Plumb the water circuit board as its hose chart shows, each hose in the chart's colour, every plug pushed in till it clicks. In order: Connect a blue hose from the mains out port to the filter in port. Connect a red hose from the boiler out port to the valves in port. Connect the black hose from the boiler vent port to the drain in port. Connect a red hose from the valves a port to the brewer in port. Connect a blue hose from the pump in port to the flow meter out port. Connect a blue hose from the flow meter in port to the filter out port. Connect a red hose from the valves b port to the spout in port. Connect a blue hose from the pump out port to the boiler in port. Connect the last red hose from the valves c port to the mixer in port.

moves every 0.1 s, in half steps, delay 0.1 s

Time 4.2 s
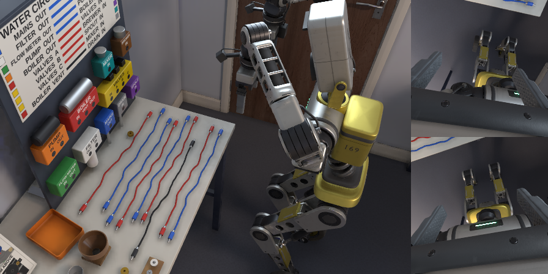C549 R554711527500600500539500592110e604679575 L534711476500600500539500592110e559686415

hold
B500500502
B500500509
B500500518
B500500527
B500500536
B500500544
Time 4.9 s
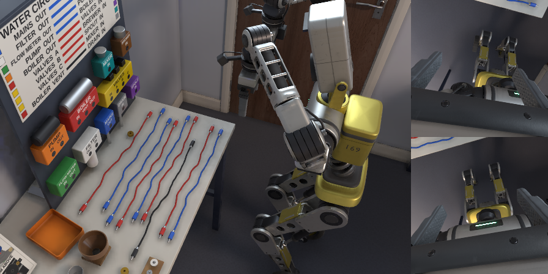C549 R553711524500600500533500594110e598679573 L536711471500600500533500594110e566686411

R500500498 L500500498 B500500552
B500500559
B500500565
B500500570
L502500500 B500500575
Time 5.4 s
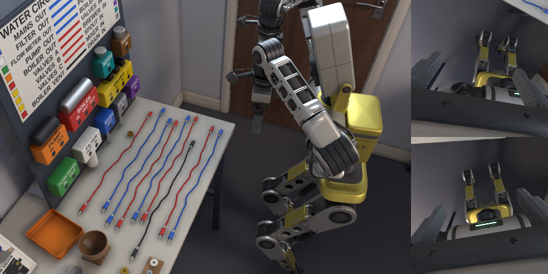C549 R548711509500600500512500599110e581679567 L543711454500600500512500599110e586686401

B500500578
B500500581
B500500583
B500500584
B500500583
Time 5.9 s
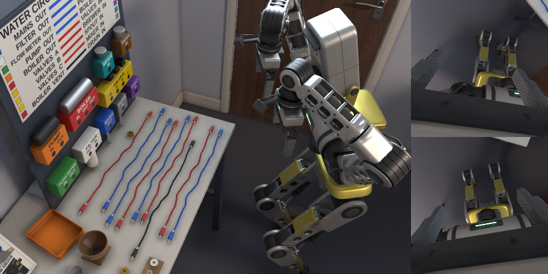C549 R548711491500600500486500599110e566679557 L557711436500600500486500599110e610686396

B500500582
B500500579
B500500576
B500500571
B500500566
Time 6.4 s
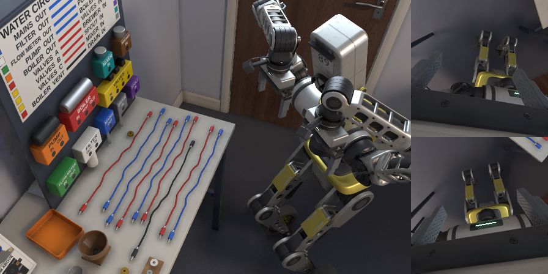C549 R553711469500600500455500589110e548679535 L580711420500600500455500589110e645686400

B500500560
B500500554
B500500546
B500500538
L498500500 B500500529
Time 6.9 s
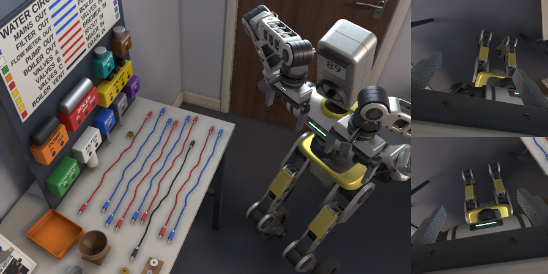C549 R560711457500600500439500579110e543679524 L595711414500600500439500579110e660686406

B500500521
B500500511
R498500502 L498500500 B502500504
B511500500
B523500499
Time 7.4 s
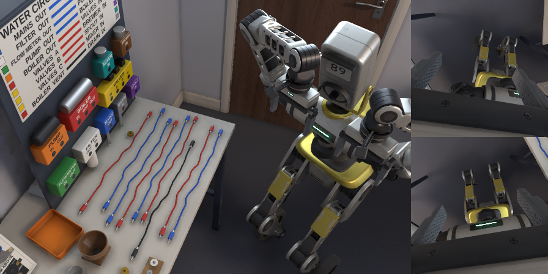C549 R562711453500600500434500575110e540679518 L600711413500600500434500575110e665686408

B536500499
B547500500
B556500500
B562500500
B564500500
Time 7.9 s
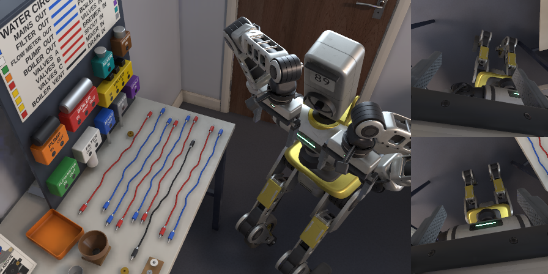C549 R545711438500600500434500575110e521679501 L582711398500600500434500575110e645686391

R500500498 B565500500
B562500500
B557500500
B549500500
B539500499
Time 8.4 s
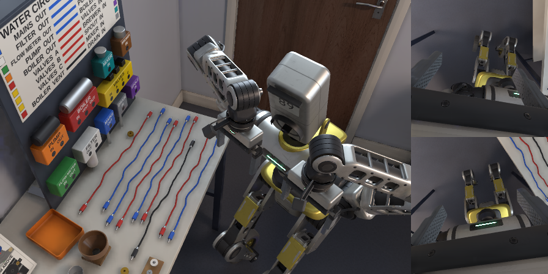C549 R520711416500600500434500575110e497679480 L557711375500600500434500575110e622686370

B528500499
B515500500
B504500498
B499500492
B499500483
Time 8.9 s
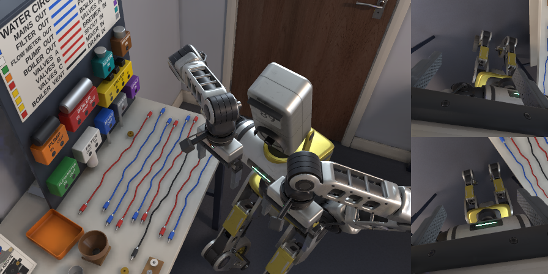C549 R512711410500600500434500575110e492679476 L549711369500600500434500575110e615686364

B500500473
B501500464
B501500455
R498500502 B500500448
L498500500 B500500441
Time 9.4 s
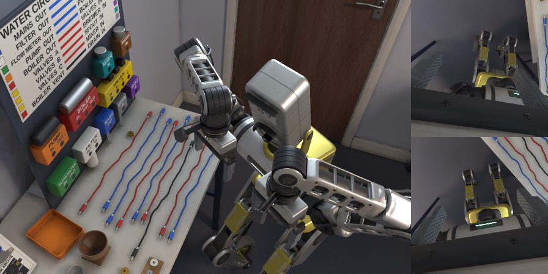C549 R508711416500600500443500582110e494679483 L541711371500600500443500582110e606686360

B500500435
B500500429
B500500424
L500500502 B500500421
B500500419
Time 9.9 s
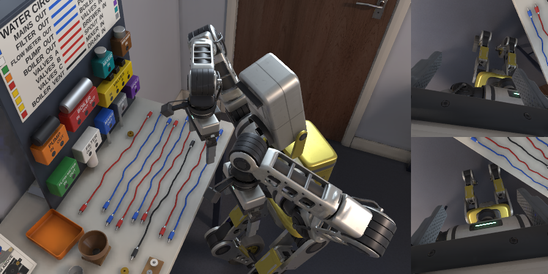C549 R500711434500600500467500594110e507679504 L519711382500600500467500595110e576686353

B500500417
B500500417
B500500418
B500500420
B500500422
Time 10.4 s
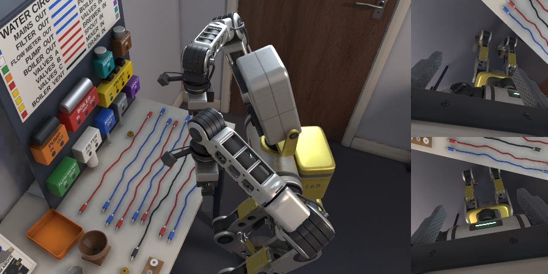C549 R497711453500600500494500600110e521679517 L502711398500600500494500600110e551686354

B500500427
B500500432
B500500438
B500500444
B500500452
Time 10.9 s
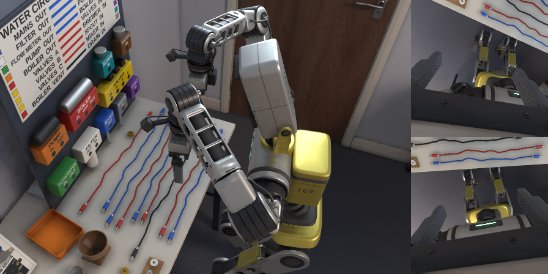C549 R500711473500600500523500597110e543679528 L489711419500600500523500597110e522686363

B500500460
L500500498 B500500469
R500500498 B500500478
B500500487
L502500498
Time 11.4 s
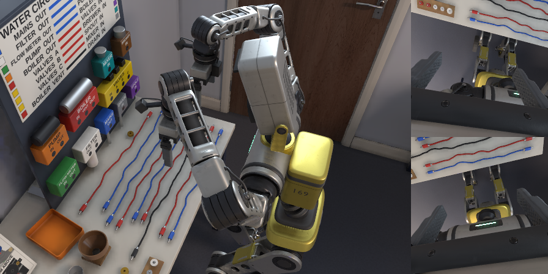C549 R503711481500600500534500594110e551679530 L485711428500600500535500594110e513686368

hold
hold
hold
hold
hold
R493506511502506500500
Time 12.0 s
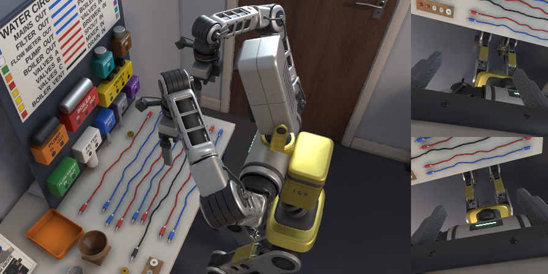C549 R503711481500600500535500594110e551679530 L486711428500600500535500594110e513686368

R480520529506518500500e487510515
R464538553510532497500e474520528
R451554574514544497500e464528537
R445572594520554499500e459538545
R444590610526564500500e456550553
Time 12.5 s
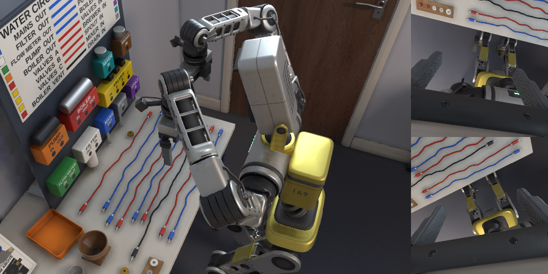C549 R493723496503599510563490577110e544685538 L486711428500600500535500594110e513686368

R446606622530570502500e454560557
R455618627534572506500e456568559
R465628629539572507500e460576561
R479632624541568511500e464582557
R490630617541562513500e474584554
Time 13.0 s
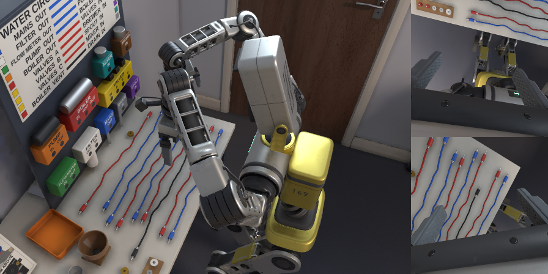C549 R483751526513593533595478524110e534699550 L486711428500600500535500594110e513686368

R503622604541556515500e481584547
R512612589537548515500e487578541
R517598573533538518500e494568534
R518578557527528516500e500556528
R515558539521520513500e501544520
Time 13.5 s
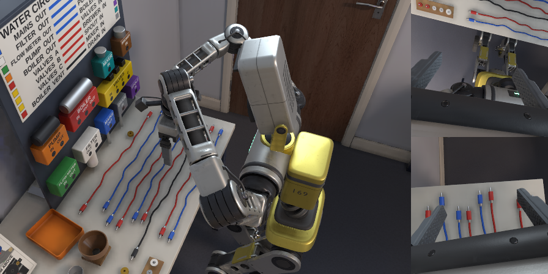C549 R485781551521581555597492475110e530720563 L486711428500600500535500594110e513686368

R512538525515514509500e501530512
R507520512
R502506504
R500500500500500500500
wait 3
L498500496500498500500
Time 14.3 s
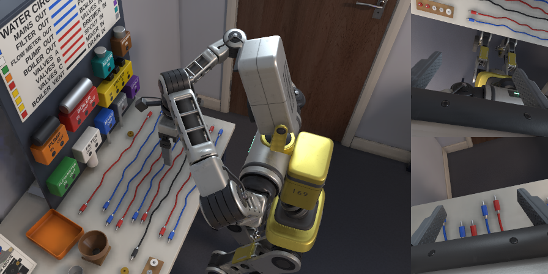C549 R487788555521577561594500467110e530727566 L486711428500600500535500594110e513686368

L495500490502494502500
L491500483502488502500
L486502477502484504500
L484504469504478504500e516510477
L481506461506474504500e522512470
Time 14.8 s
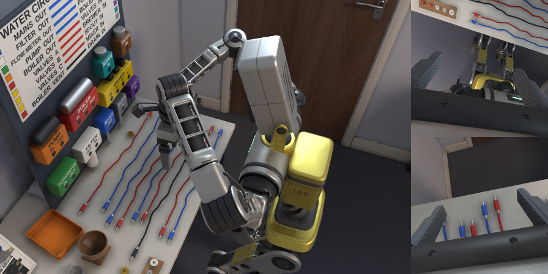C549 R487788555521577560594500467110e530727566 L483712424498600502526499597110e514687366

L479506453508470505500e522518466
L476510448508466505500e519524463
L476514442508464503500e519528459
L474518438510462501500e519532457
L473524436512458501500e521538454
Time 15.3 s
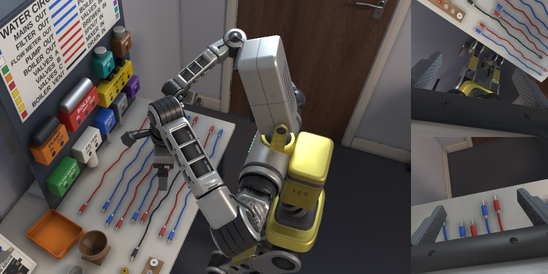C549 R487788555521577560594500467110e530727565 L477714411493599508496491600110e519693356

L475532434514456501500e521546454
L475540436514456499500e517552455
L476548438516458495500e513556455
L476556444516458493500e507560457
L475564452516460493500e503566462
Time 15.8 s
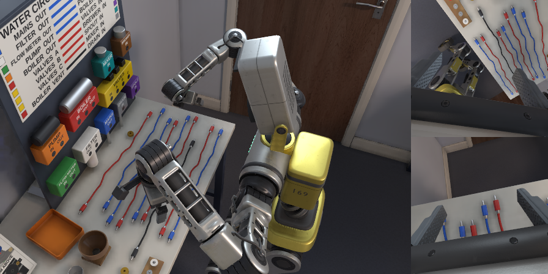C549 R487788555521577560594500467110e530727566 L470726392490597520454477586110e524709342

L475572462515462491500e496570466
L476576476515466487500e488572471
L475580490513470487500e480572477
L474584504511472485500e473572484
L475582520511476485500e465572490
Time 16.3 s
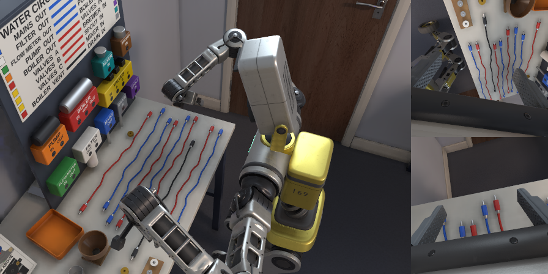C549 R487788555521577560594500467110e530727566 L464745387492595530430474566110e522724335

L476580534509480483500e452570499
L477580546505484482500e444566506
L478578556503488482500e435558517
L481574566499492480500e428558527
Re500496500 L483572571492494476500e419550540
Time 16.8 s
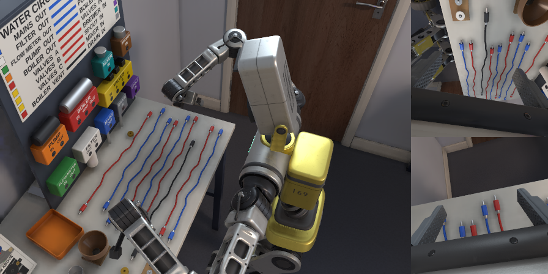C549 R487788555521577560594500467110e530727566 L457766398502594534416483552110e508742336

L485568575486496477500e415538548
L488562579480496479500e412524560
L491558577475498482500e416514566
L495550571469500488500e423504572
L499544566466500494500e429500577
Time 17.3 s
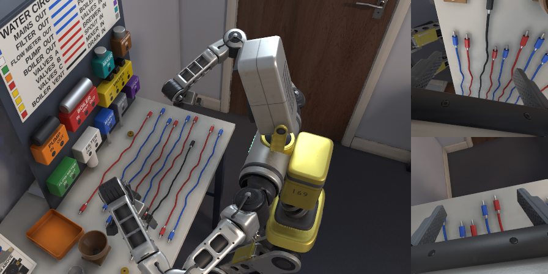C549 R487788555521577561594500467110e530727565 L454784420521597515414511550110e482751354

L498538560464500501500e437490579
L496532552462500507500e445478578
L493522543461500511500e451468580
Re500502500 L490516535461500517500e461466577
L488510527461498521500e469466574
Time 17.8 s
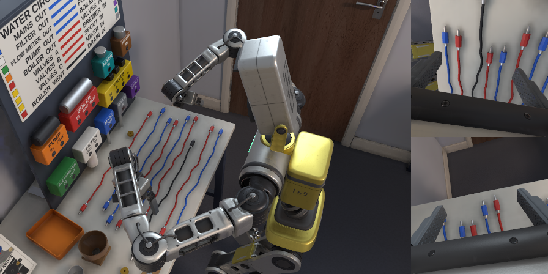C549 R487788555521577561594500467110e530727565 L453792433514597481412522543110e468746376

L486504523464498523500e477464568
L483498517468498524500e483464565
L483494513472498526500e488466559
L483492509474498526500e494466551
L482488507476498526500e497466546
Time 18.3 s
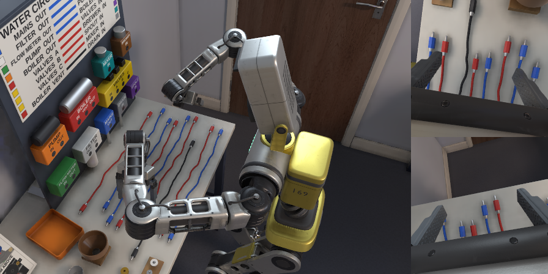C549 R487788555521577561594500467110e530727565 L449792437496589455408514536110e464738390

L482488505480498523500e499472542
L484486505483498519500e500476534
L486488503487500517500e502480524
L490492503491500513500e501486520
L494494500495500508500
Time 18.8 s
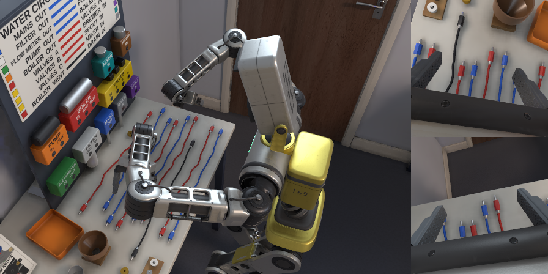C549 R487788555521577561594500467110e530727565 L445788439480578441406501533110e463730401

L498496500496500504500
hold
hold
R482510507e489496491 L484514503e501496510
R463520515500500500477e478494479 L466528506500500500477e502492522
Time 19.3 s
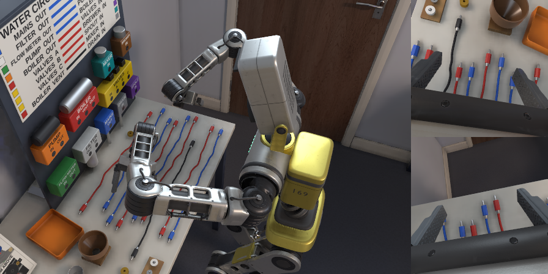C549 R487788555521577560594500467110e530727565 L444788439479577439406500533110e464730402

R443528522e470504474 L449540510e502492532
R434532525500500500460 L439544512500500500460e500504534
R428536525500498500460 L433540517502500500460
R428538525500498500470 L431538521502500500464
R435540521 L442534526
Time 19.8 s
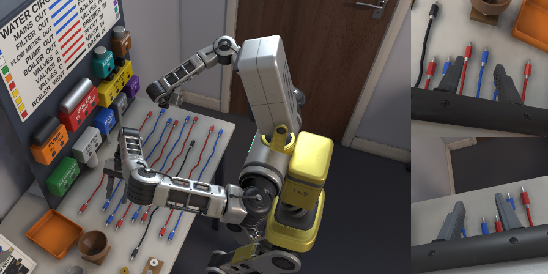C549 R471796561522577560594499467033e522730559 L429798442479577439406500533033e463731410

R445542516 L454532531
R459540513 L464530527500502502500
R473532512 L475526516
R486518507 L486514507
R496506502 L496504504500500500497
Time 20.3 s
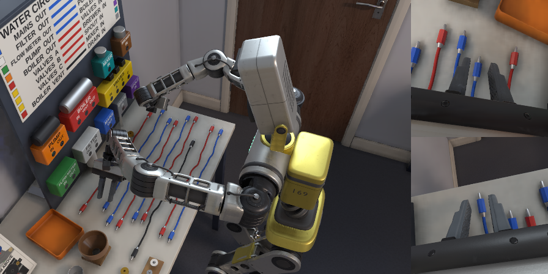C549 R460805565522577560594499467029e513739551 L419806448479577439406500533029e464739421

hold
hold
hold
L500500498
hold
hold
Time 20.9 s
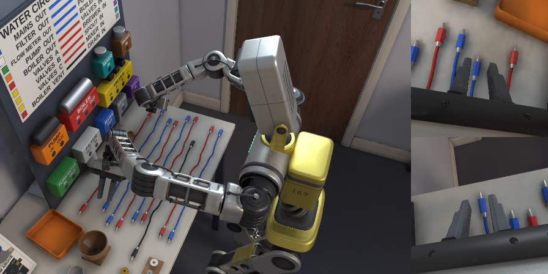C549 R459806566521577561594500467029e513740550 L419806448479577439406500533026e464740422

hold
R500526500 L500524502
R502548500 L500548502
R502546500 L500548500
R500528500 L500528500
L500512500
